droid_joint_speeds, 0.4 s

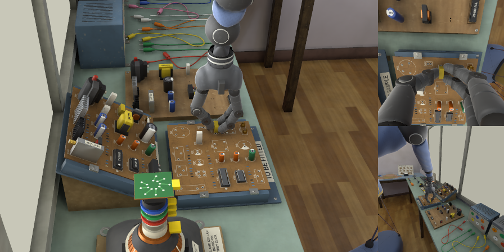R joints 113 16 -125 110 -57 12 -13, 689 -4 823, 0 0 -100, -97 -24 0, 6, tips 0 -14 177, 15 15 178, -15 15 178. Torso joints 604. Base. Camera 623 946 1591, 11 -76 -64, -99 -16 3

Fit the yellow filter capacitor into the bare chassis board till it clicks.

[0.00, 0.00, 0.00, 0.00, 0.00, 0.00, 0.00, 1.00, 0.000, 0.009, -0.004, 0.000, -0.009, -0.002, 0.000, -0.006, -0.002, 0.000, 0.000, 0.000, 0.000]
